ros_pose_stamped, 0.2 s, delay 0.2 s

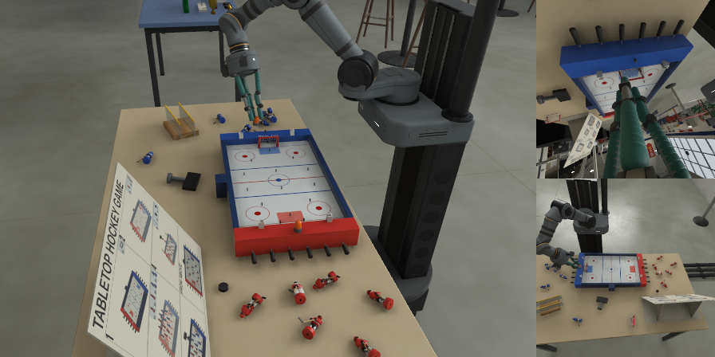R 513 -32 126, -15 50 -85, -80 -57 -20, 20. Base. Camera 723 1236 739, -16 -82 -55, -98 19 1
pose: {position: {x: 0.5130, y: -0.0320, z: 0.1257}, orientation: {x: -0.868, y: 0.417, z: 0.182, w: 0.201}}
gripper: {position: 0.0202}
base: {forward: 0.0000, left: 0.0000, turn_left: 0.000}

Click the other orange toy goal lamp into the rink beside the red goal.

pose: {position: {x: 0.4863, y: -0.0530, z: 0.1128}, orientation: {x: -0.794, y: 0.477, z: 0.265, w: 0.268}}
gripper: {position: 0.0118}
base: {forward: 0.0000, left: 0.0001, turn_left: 0.000}
